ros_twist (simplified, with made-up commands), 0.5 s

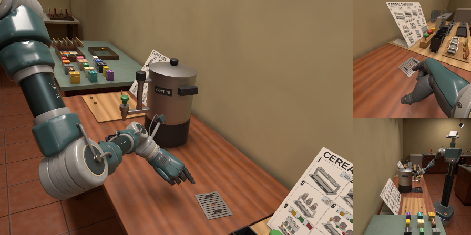R 294 -543 78, 50 -36 -79, -55 -83 3, 59, tips 15 -5 124, 15 94 127, 7 43 74, -10 40 66, -21 39 60. Base. Camera -438 -591 656, 89 11 -45, 18 -98 12

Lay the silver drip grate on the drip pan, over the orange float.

twist: {linear: {x: -0.062, y: -0.135, z: -0.012}, angular: {x: -0.01, y: -0.07, z: -0.65}}
gripper: {position: 0.060}
thumb: {thumb_x: 0.000, thumb_y: 0.000, thumb_z: 0.000}
index: {index_x: 0.000, index_y: 0.000, index_z: 0.000}
middle: {middle_x: 0.000, middle_y: 0.000, middle_z: 0.000}
ring: {ring_x: 0.000, ring_y: 0.000, ring_z: 0.000}
little: {little_x: 0.000, little_y: 0.000, little_z: 0.000}
cmd_vel: {linear: {x: 0.000, y: 0.000}, angular: {z: 0.000}}
